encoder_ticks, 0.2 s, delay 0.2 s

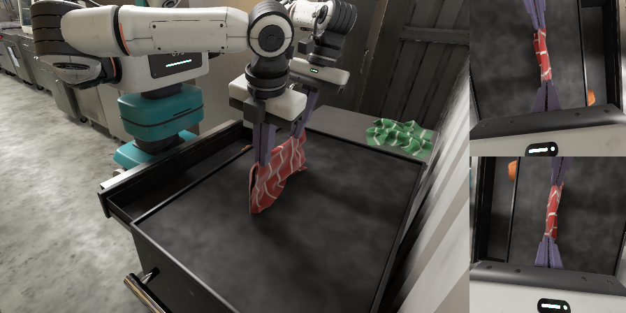R joints 112 25 -109 65 -54 89 -53, 542 -137 1091, -11 21 -97, 99 0 -12, 2. L joints 111 8 -108 54 -51 87 -46, 543 17 1091, -11 -21 -97, -99 0 12, 2. Torso joints 401. Base. Camera 780 -538 1382, -52 67 -53, 79 61 0
3326,2332,812,2784,1429,3060,1450,2,3310,2134,818,2661,1467,3040,1521,2,401,0,0,2048

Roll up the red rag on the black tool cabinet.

3291,2295,811,2699,1426,3074,1408,0,3270,2087,816,2545,1465,3074,1466,5,401,0,0,2048
